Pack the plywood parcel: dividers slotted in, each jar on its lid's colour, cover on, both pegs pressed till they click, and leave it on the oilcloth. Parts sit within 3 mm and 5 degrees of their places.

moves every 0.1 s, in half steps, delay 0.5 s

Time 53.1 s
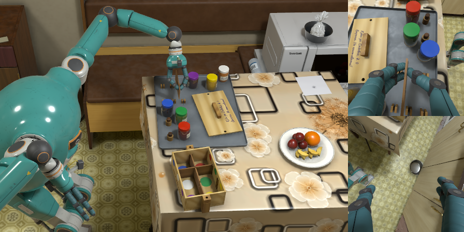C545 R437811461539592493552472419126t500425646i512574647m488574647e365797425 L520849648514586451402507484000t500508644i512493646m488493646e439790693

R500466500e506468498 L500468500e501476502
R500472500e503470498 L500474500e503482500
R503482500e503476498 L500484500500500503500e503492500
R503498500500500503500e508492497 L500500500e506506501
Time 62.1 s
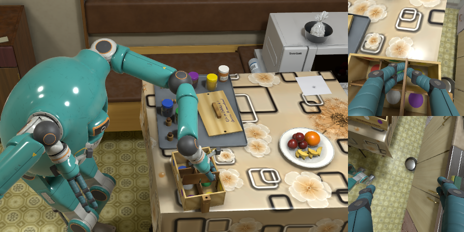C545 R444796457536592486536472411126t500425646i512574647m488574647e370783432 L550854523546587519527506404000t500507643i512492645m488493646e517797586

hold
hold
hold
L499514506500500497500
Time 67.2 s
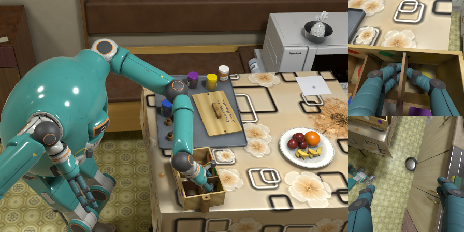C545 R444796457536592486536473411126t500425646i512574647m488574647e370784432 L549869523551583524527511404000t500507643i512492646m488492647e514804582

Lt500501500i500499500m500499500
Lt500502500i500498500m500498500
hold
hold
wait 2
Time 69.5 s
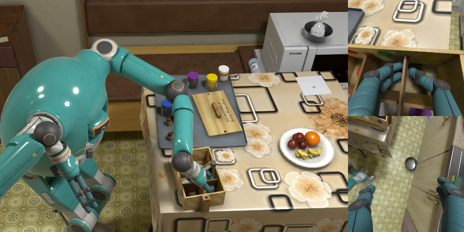C545 R444796457536592486536473411126t500425646i512574647m488574647e370784432 L549869523551583524527511404015t500516646i512485646m488485647e514804582

L498462501
L497436510498502501500
L496416524497504505500t500501500i500498500m500498500
L488418546494508512500t500510500i500490500m500490500
L481434569492512516500t500518500i500482500m500482500
L477458587494514518500t500520500i500480500m500480500
L475480597494514518500
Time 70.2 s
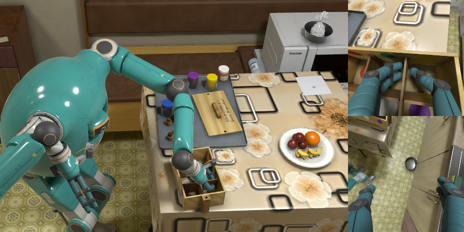C545 R444796456536592486536473411126t500425646i512574647m488574647e370784432 L549861524551583523526510404015t500517646i512485646m488485647e516799584

L473494601494512518500i500492500
L471500602495510517500
L471502602495512517500
L471502599496512518500
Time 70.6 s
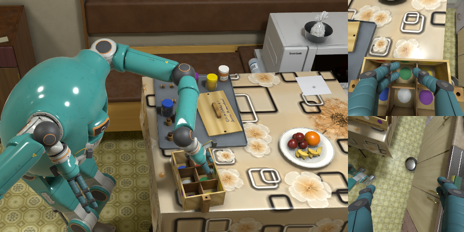C545 R444796457536592486536473411126t500425646i512574647m488574647e370784432 L545846537544589514517508402046t500532646i512470647m488469647e523791604

L471500599496510518500
L471500599496510518500
L473500601497512515500
L473500601497512515500
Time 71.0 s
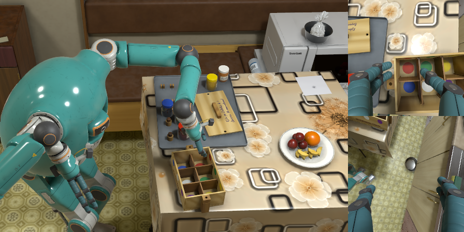C545 R444796457536592486536473411126t500425646i512574647m488574647e370784432 L539846560534594506507504400060t500539646i512462647m488462647e523790631

L471500599498512517500
L471500599498512517500
L471502599498512520500
L473504598499514521500
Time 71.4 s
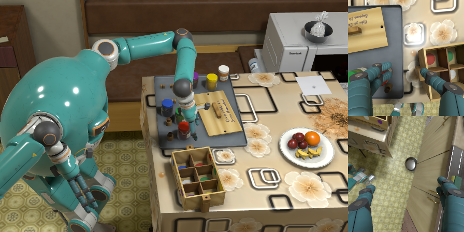C545 R444796457536592486536473411126t500425646i512574647m488574647e370784432 L533846579524597502499502400060t500539646i512462647m488462647e515787656

L480516577498512517500
L487530548499508511500
L494536525
L499532508
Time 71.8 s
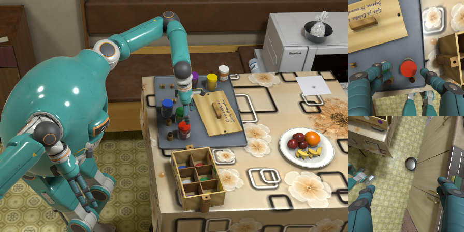C545 R444796457536592486536473411126t500425646i512574647m488574647e370784432 L526846604510599497488498401060t500539646i512462647m488462647e499780677

L500518500
L499506498501500502500
hold
L500500500
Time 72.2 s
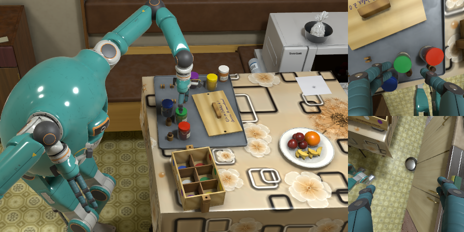C545 R444796457536592486536473411126t500425646i512574647m488574647e370784432 L522852616500600496482496402060t500539646i512462647m488462647e490776683

hold
L500508500
L501520502499500498500
L501526502
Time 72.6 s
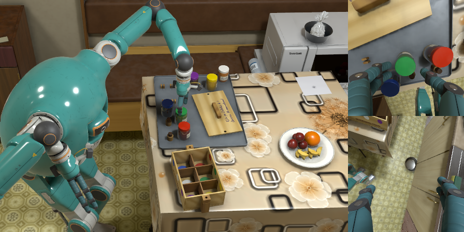C545 R444796457536592486536473411126t500425646i512574647m488574647e370784432 L522854616500600497482497402060t500539646i512462647m488462647e491777683

L500524500
L500516500
hold
hold
Lt500498500i500502500m500502500
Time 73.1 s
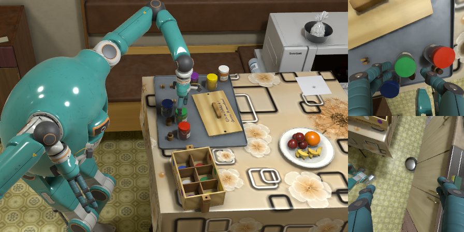C545 R444796457536592486536473411126t500425646i512574647m488574647e370784432 L523857616501600496482496402060t500539646i512462647m488462647e491778683

Lt500495500i500505500m500505500
Lt500495500
Lt500495500i500505500m500505500
Lt500495500i500505500m500505500
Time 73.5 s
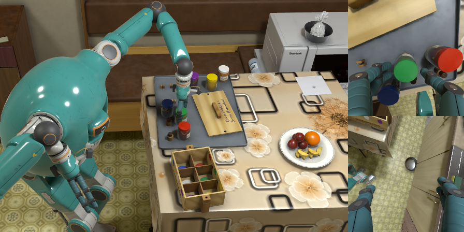C545 R444796457536592486536473411126t500425646i512574647m488574647e370784432 L522860616501600496482496402059t500539646i512462647m488462647e491779683

Lt500495500i500505500m500505500
Lt500500499i500505500m500506500
Lt500498499i500501499m500502499
Lt500486497i500508498m500509498
Lt500475493i500515496m500516496
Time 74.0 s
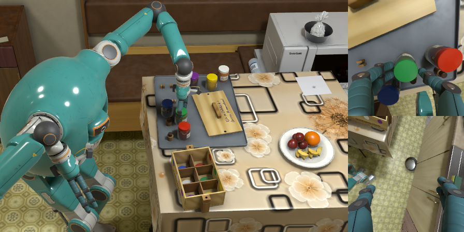C545 R444796457536592486536473411126t500425646i512574647m488574647e370784432 L522860616501600496482496402047t500533646i512469647m488469647e491779683

Lt500471490i500520495m500521494
L500488500i500520494
L500474500t500473490i500522494m500522493
L502468499
L500468500
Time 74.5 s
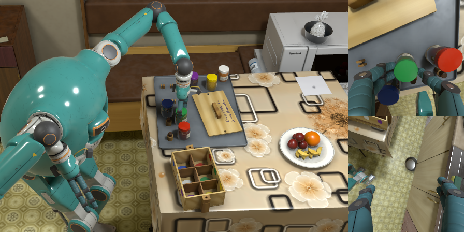C545 R444796457536592486536473411126t500425646i512574647m488574647e370784432 L522860616501600496482496402043t500530645i512470646m488470647e491779683

L500478500
hold
hold
L499474498
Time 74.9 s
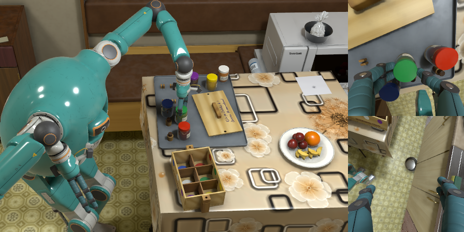C545 R444796457536592486536473411126t500425646i512574647m488574647e370784432 L523856616501600496482496402042t500530645i512471646m488471647e490777683

L500448497
L505422483500496500500
L511410466500492500500
L520422438500488500500e553506458
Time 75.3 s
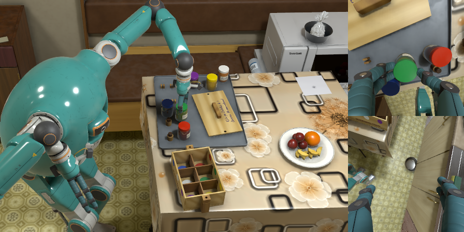C545 R444796457536592486536473411126t500425646i512574647m488574647e370784432 L523853616501600496482496402042t500530645i512471646m488471647e490776683

L525446416501486502500e577516436
L529472401501486502500
L529490395502486499500
L531496394500488497500
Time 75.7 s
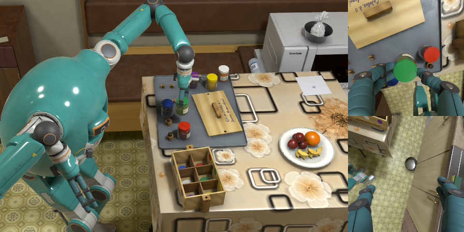C545 R444796457536592486536473411126t500425646i512574647m488574647e370783432 L524838612501600496485496401042t500530645i512471646m488471647e491774682

L531498394499488498500
L529498395500488500500
L529498395500488500500
L529498395499488498500
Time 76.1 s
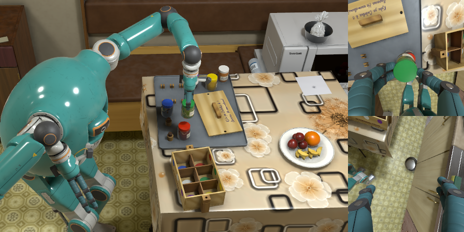C545 R444796457536592486536473411126t500425646i512574647m488574647e370784432 L530831592501600497495497400042t500530645i512471646m488471647e509779665

L529498395500488497500
L529498395500488497500
L529500395499488498500
L529504398499488498500
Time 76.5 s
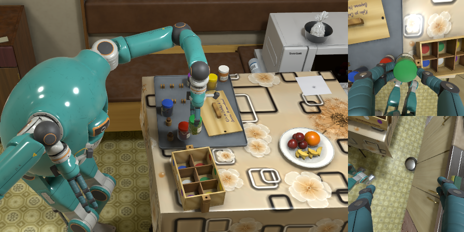C545 R444796457536592486536473411126t500425646i512574647m488574647e370784432 L537830565501600497506497400042t500530645i512471646m488471647e521783642

L526510410499488498500
L515520445499490498500
L505528481
L503526500
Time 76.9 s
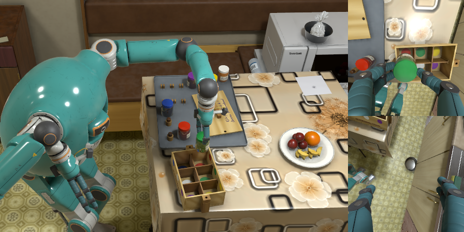C545 R444796457536592486536473411126t500425646i512574647m488574647e370784432 L543831542501600498515498401042t500530645i512471646m488471647e524784618

L501518502
L500508500
hold
hold
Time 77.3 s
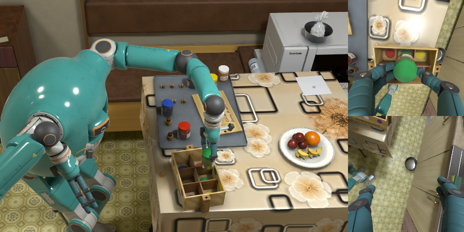C545 R444796457536592486536473411126t500425646i512574647m488574647e370784432 L546836532502600498521498402042t500530645i512471646m488471647e523786604

hold
hold
L498512501
L497530502
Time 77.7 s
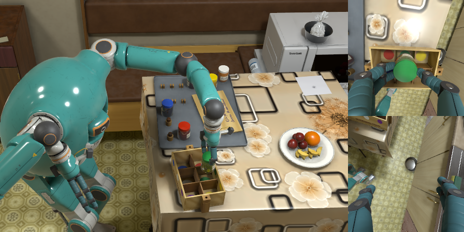C545 R444796457536592486536473411126t500425646i512574647m488574647e370784432 L546838532502600498521497402042t500530645i512471646m488471647e523787604

L498548501
L500556500
L500558500
L500552500
L500536500500498500500
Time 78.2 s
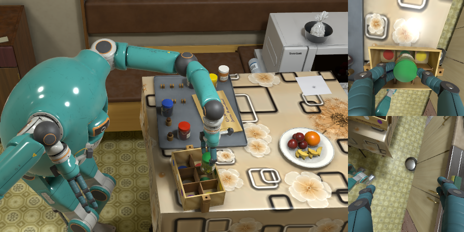C545 R444796457536592486536473411126t500425646i512574647m488574647e370784432 L546841532502600498521497402042t500530645i512471646m488471647e523789605

L498522501
L500514500
L500516500t500479494i500517496m500517496
Lt500493499i500506499m500506499
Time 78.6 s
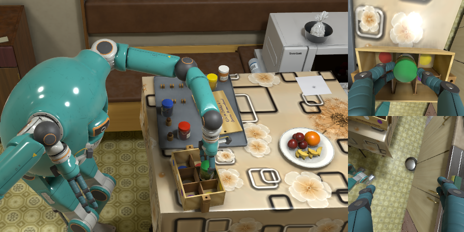C545 R444796457536592486536473411126t500425646i512574647m488574647e370784432 L546854532502600498521497402042t500530645i512471646m488471647e523796605

Lt500501500i500499500m500499500
L498490501t500502500i500498500m500498500
L500482500t500502500i500498500m500498500
L500478500
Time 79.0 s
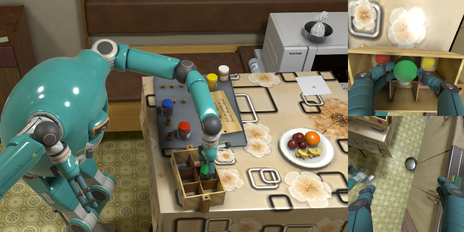C545 R444796457536592486536473411126t500425646i512574647m488574647e370784432 L546859532502600498522498402042t500530645i512471646m488471647e523798605

L500484500m500499500
L500492500t500501500i500499500
hold
hold
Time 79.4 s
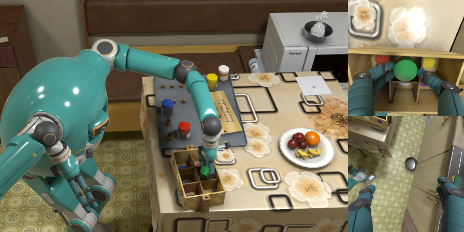C545 R444796457536592486536473411126t500425646i512574647m488574647e370784432 L546857532502600498522497402047t500532645i512468647m488468647e523797605

L498478501
L497458505500496500500t500504500i500496500m500496500
L493458521500484500500t500506500i500494500m500494500
L488470540500472500500i500495500e507478541
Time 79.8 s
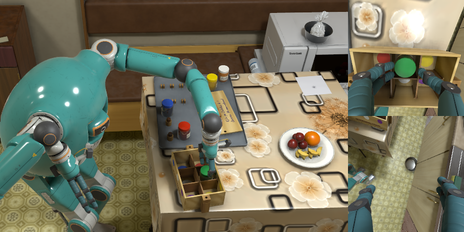C545 R444796457536592486536473411126t500425646i512574647m488574647e370784432 L546855532502600498522498402049t500533646i512467647m488467647e523796605

L482482558500466500500
L477494567498464501500
L476500573500464503500
L474500574501464502500
L474500574500464500500
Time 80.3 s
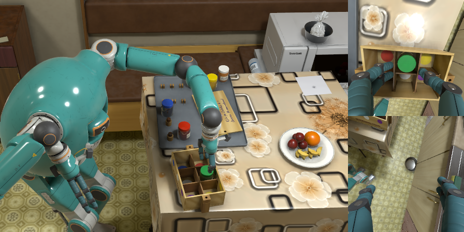C545 R444796456536592486536473411126t500425646i512574647m488574647e370784432 L544847537503600498533497406059t500538646i512463647m488463647e524791610

L474502574500464500500
L476500573501464502500
L476500573500464503500
L476500573498464501500
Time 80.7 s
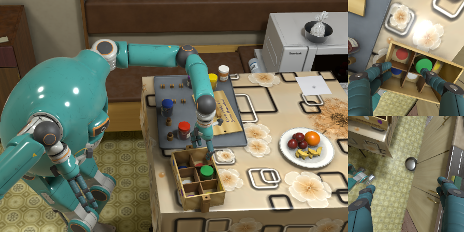C545 R444796457536592486536473411126t500425646i512574647m488574647e370784432 L540846550503600498554497416060t500539645i512462647m488462647e524791627

L475500571500464500500
L476500570501464502500
L478502566501464502500
L480504559500466500500
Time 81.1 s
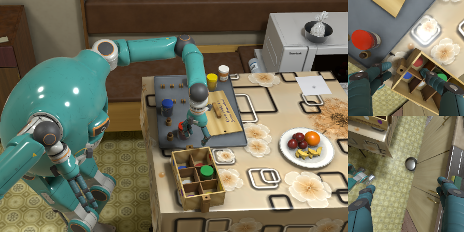C545 R444796457536592486536473411126t500425646i512574647m488574647e370784432 L534846567503600498575497434060t500539645i512462647m488462647e520789644

L481508551500468500500
L487520538500472500500
L491532525500480500500
L496532514500490500500
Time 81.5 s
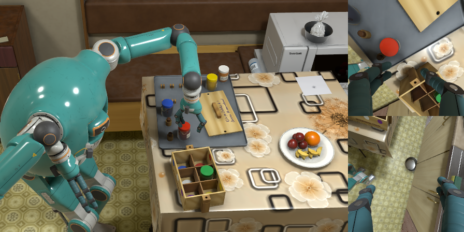C545 R444796457536592486536473411126t500425646i512574647m488574647e370784432 L529846584503600499592496461060t500539645i512462647m488462647e514787659

L500526503
L500516500
hold
hold
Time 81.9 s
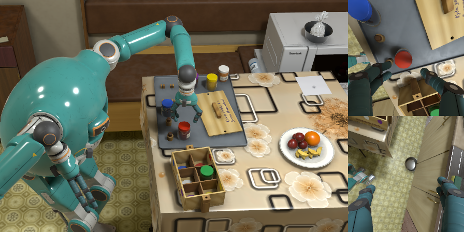C545 R444796457536592486536473411126t500425646i512574647m488574647e370784432 L526849593504600499598496479060t500539645i512462647m488462647e508786667

hold
L500510500
L500522497
L499526498e503506495
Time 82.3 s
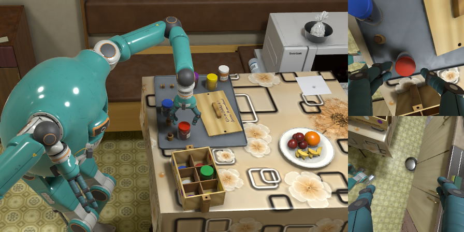C545 R444796457536592486536473411126t500425646i512574647m488574647e370784432 L525854594504600499598496482060t500539645i512462647m488462647e508788667

L500522500
L501512502
hold
L500500500
Lt500496500i500504500m500504500
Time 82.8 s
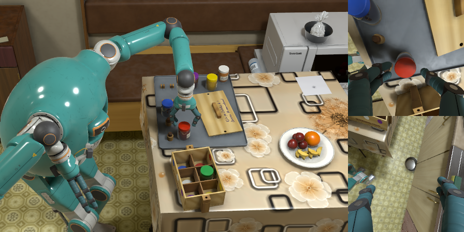C545 R444796457536592486536473411126t500425646i512574647m488574647e370784432 L525858593504600499598496482060t500539645i512462647m488462647e509789667

Lt500495500i500505500m500505500
Lt500495500i500505500m500505500
Lt500495500i500505500m500505500
Lt500495500i500505500m500505500
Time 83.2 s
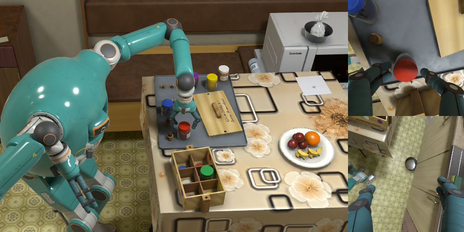C545 R444796457536592486536473411126t500425646i512574647m488574647e370784432 L525859593504600499598496482059t500539646i512462647m488462647e509790667

Lt500495500i500505500m500506500
Lt500499500i500505500m500506500
Lt500495499i500504499m500504499
Lt500484495i500511497m500511497
Lt500474491i500518495m500518494
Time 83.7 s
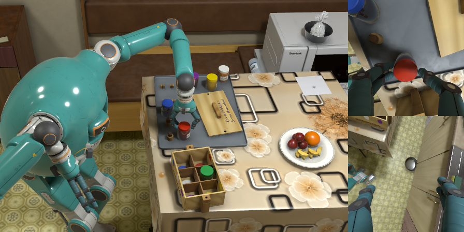C545 R444796457536592486536473411126t500425646i512574647m488574647e370784432 L525859593504600499598496482047t500532646i512469647m488468647e509790667

L500498500t500472490i500520494m500520494
L500484500t500472490i500521494m500521494
L500470500
L500466500
L500470500
L500480500
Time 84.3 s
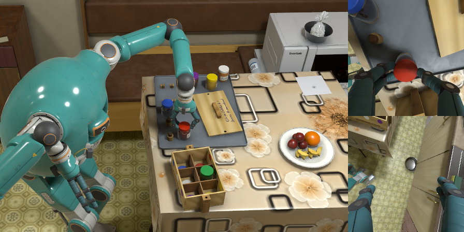C545 R444796457536592486536473411126t500425646i512574647m488574647e370784432 L525859593504600499598496482042t500530645i512471646m488471647e509790666

hold
hold
L500476500
L500452497500498500500
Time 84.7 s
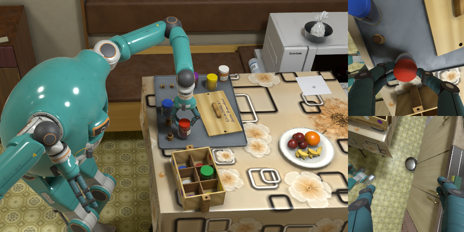C545 R444796457536592486536473411126t500425646i512574647m488574647e370784432 L525854593504600499598496482042t500530645i512471646m488471647e508787667

L503434490500492500500
L506430485501486502500
L509440480501476502500
L510454474500468500500
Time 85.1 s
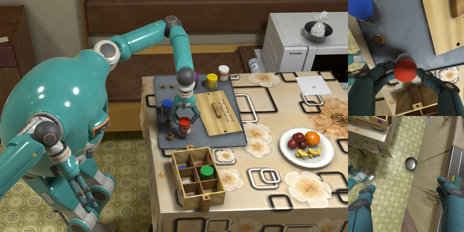C545 R444796457536592486536473411126t500425646i512574647m488574647e370784432 L525851593504600499598496482042t500530645i512471646m488471647e508786667

L511464469500464500500
L514472463500464500500e521490465
L518480458500464500500
L520484454500464500500
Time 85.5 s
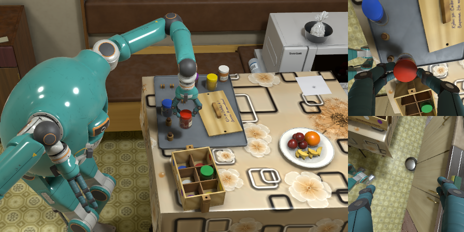C545 R444796457536592486536473411126t500425646i512574647m488574647e370784432 L527836590503600500600497496042t500530645i512471646m488471647e510782664

L520490448500464500500
L521494443500464500500
L522496441500464500500
L524496440499464498500
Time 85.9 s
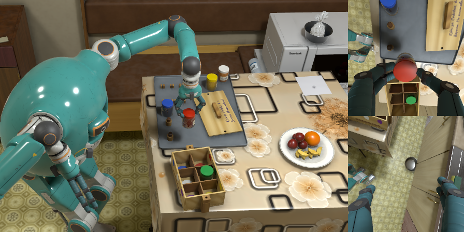C545 R444796457536592486536473411126t500425646i512574647m488574647e370783432 L530831583503600500598497520042t500530645i512471646m488471647e515780656

L522498441499464498500
L522498444500464500500
L520500451500464500500
L518502455499464498500
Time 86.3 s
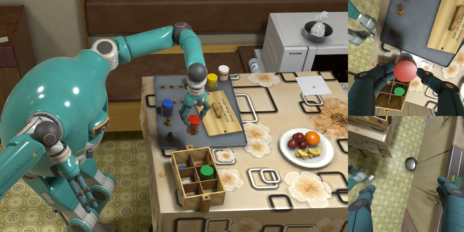C545 R444796457536592486536473411126t500425646i512574647m488574647e370784432 L534830570502600501588497547042t500530645i512471646m488471647e520781643

L515510458499468498500
L515518460500472500500
L510522477500480500500
L504520492499490498500
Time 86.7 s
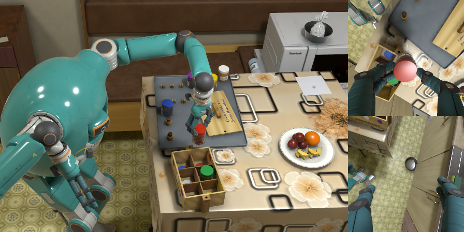C545 R444796457536592486536473411126t500425646i512574647m488574647e370784432 L539831558502600502572497569042t500530645i512471646m488471647e523782630

L498516501499496498500
L498512501
L500506500
hold
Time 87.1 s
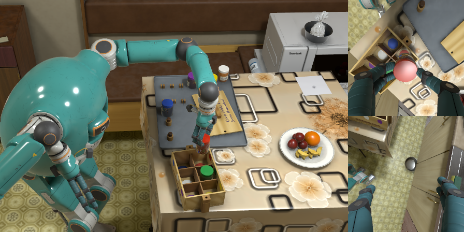C545 R444796456536592486536473411126t500425646i512574647m488574647e370784432 L542835550502600502555497583042t500530645i512471646m488471647e524784622

hold
hold
hold
L498512501500500503500
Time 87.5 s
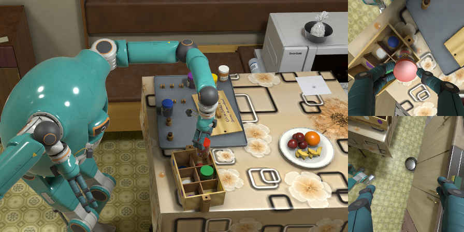C545 R444796457536592486536473411126t500425646i512574647m488574647e370784432 L542838550502600502554498584042t500530645i512471646m488471647e524785622

L498530501
L498548501
L499556498
L499556498
L500550500
L498536501
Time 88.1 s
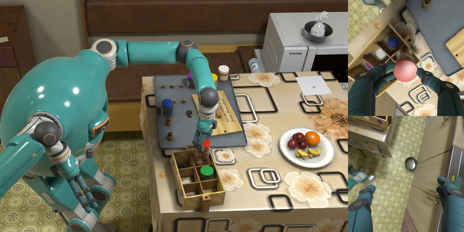C545 R444796457536592486536473411126t500425646i512574647m488574647e370784432 L542843551501600502554498584042t500530645i512471646m488471647e524787622

L500522500
L500514500
L500514500t500479494i500516496m500516496
L500508500t500493499i500506499m500506499
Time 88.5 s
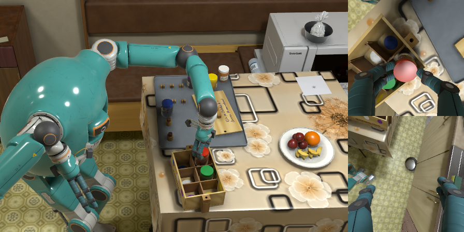C545 R444796457536592486536473411126t500425646i512574647m488574647e370784432 L542855551501600502554498584042t500530645i512471646m488471647e524794622

L500500500t500501500i500499500m500499500
L500490500t500502500i500498500m500498500
L500482500t500502500i500498500m500498500
L500478500
